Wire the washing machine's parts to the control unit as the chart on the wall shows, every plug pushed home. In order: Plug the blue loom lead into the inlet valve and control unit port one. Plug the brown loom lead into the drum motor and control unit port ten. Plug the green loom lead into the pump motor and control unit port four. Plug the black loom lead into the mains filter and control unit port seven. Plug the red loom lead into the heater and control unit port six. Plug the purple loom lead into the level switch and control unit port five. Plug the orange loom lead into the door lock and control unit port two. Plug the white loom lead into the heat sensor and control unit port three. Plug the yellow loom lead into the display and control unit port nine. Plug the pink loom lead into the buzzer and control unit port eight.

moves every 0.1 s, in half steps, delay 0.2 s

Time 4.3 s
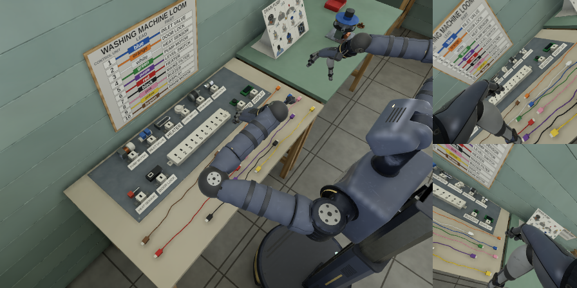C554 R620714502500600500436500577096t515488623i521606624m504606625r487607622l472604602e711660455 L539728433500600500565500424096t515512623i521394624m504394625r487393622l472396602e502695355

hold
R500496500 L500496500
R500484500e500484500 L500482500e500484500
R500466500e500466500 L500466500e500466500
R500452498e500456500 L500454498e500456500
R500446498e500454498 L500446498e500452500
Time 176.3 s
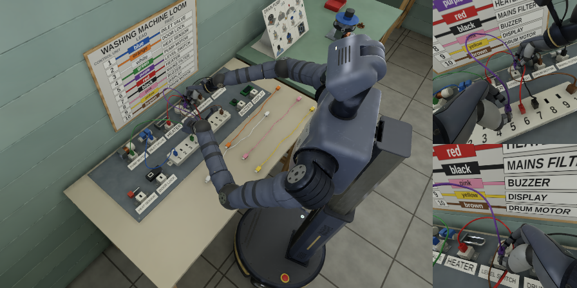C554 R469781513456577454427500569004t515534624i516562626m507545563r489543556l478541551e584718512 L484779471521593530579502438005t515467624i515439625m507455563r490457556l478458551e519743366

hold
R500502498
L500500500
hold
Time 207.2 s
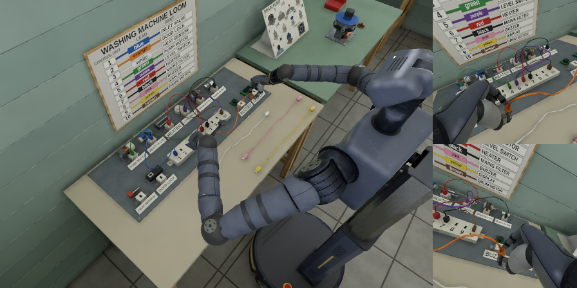C554 R553759511481597488436497577005t515533624i516560625m506545563r489542556l478542550e659713495 L494760435529593523573494431005t512468625i516440626m507455562r490457556l478458550e504716326

hold
hold
hold
hold
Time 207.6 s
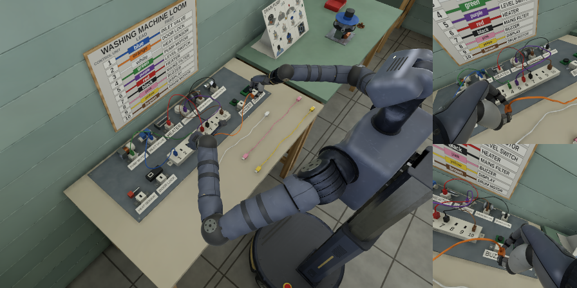C554 R553759511481597488436497577005t515533624i516560625m506545563r489542556l478542550e659713495 L494761435529593523573494432005t512468625i516440626m507455562r490457556l478458550e504716326

hold
hold
hold
hold
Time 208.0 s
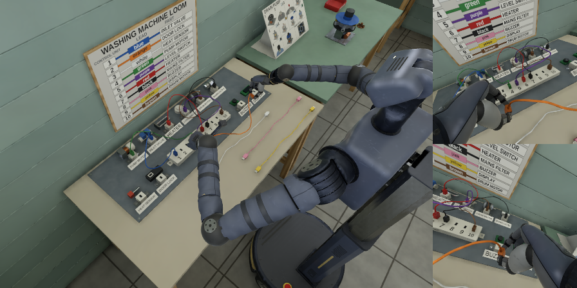C554 R553760511481597488436497577005t515533624i516560625m506545563r489542556l478542550e659713495 L494761435529593523573494432005t512468625i516440626m507455562r490457556l478458550e504716326

hold
hold
hold
B502500502
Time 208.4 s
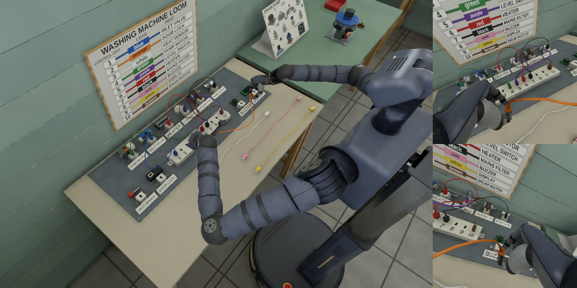C554 R553760511481597488436497577005t515533624i516560625m506545563r489542556l478542550e659713495 L494761435529593523573494432005t512468625i516440626m507455562r490457556l478458550e504716326

B512500514
B527501531
R491504502 B540502545
L489508503 B543502548
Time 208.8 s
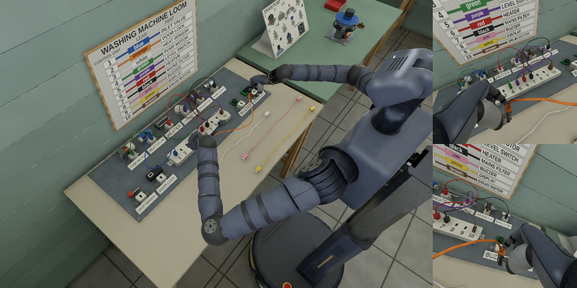C554 R550759511481597488435497576005t515533624i516560625m506545563r489542556l478542550e656713497 L493760434528593523574495433005t512468625i516440626m507455562r490457556l478458550e504716326

L491506502500500498500 B538501541
B525501526
Lt501490497l500500501
R515492496 L515490496
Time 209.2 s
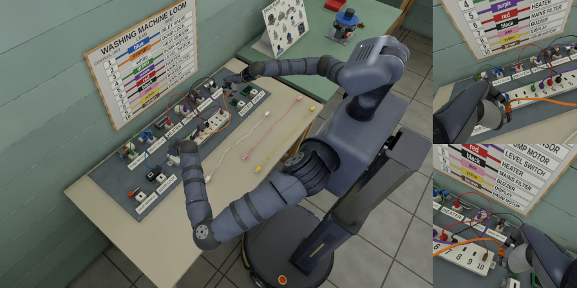C554 R518761512484597485425498567005t515533624i516560625m506545563r489542556l478542550e626713511 L471762428526593527582494443005t512468625i516440626m507455562r490457556l478458550e499716321

R515492496
hold
L493506502
hold
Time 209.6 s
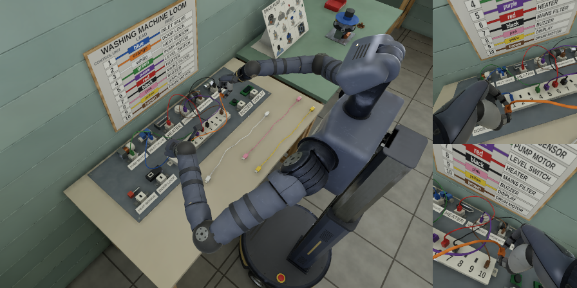C554 R516759511483597485424497565005t515533624i516560625m506545563r489542556l478542550e623713513 L471760426525593528583495444005t511468624i516440626m507455562r490456556l478458551e498716321

hold
hold
hold
hold
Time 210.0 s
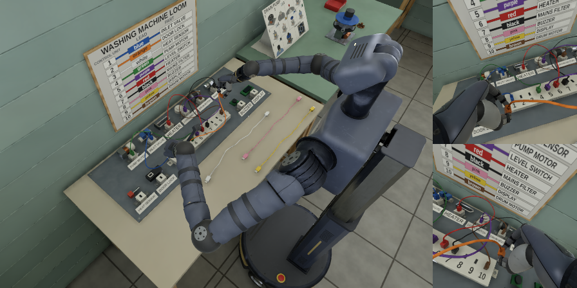C554 R515760511484597485424498565005t515533624i516560625m506545563r489542556l478542550e623713513 L469761427525593528583494445005t511468624i516440626m507455562r490456556l478458551e498716321

hold
R491502487 L493502494
R484500472498500501500 L491500486502500499500
R471500448497500503500 L483498475505500497500
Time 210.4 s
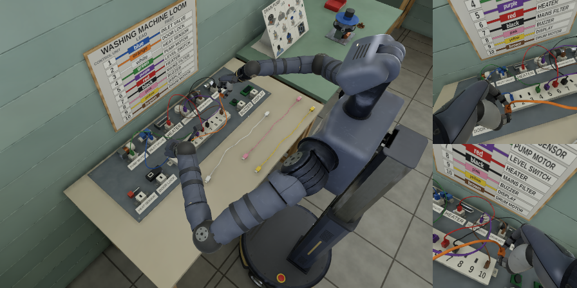C554 R515760511483597485424497565005t515533624i516560625m506545563r489542556l478542550e623713513 L470761427525593528583494445005t511468624i516440626m507455562r490456556l478458551e498716321

R461500431495500503500 L475500469507500498500
R451502420495500503500 L468502463507500496500
R447504419495500505500e443516472 L466504463508500494500
R450506418495500505500e444516468 L466504463508500494500
